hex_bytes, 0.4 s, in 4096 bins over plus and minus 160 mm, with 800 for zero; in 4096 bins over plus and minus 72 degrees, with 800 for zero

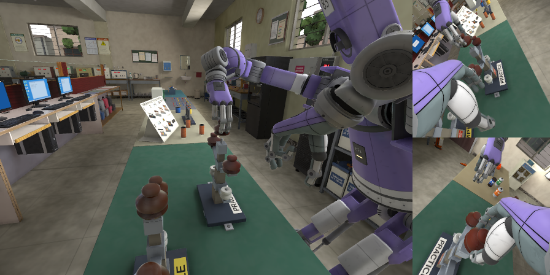R 54 166 566, 0 100 0, 12 0 -99, 43, tips 14 16 124, 24 74 125, 6 74 125, -10 43 56. L 175 184 331, 0 100 0, 50 0 -86, 60, tips 15 -9 125, 24 -84 125, 7 -84 125, -10 -40 66. Base. Camera 456, 1 34 94, 100 -2 0

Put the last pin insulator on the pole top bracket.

81380B87A7EE7FA7FFB4F8008008008008008008008008008008008008008008008008008005EF800800800800800800800800800800800800800800800
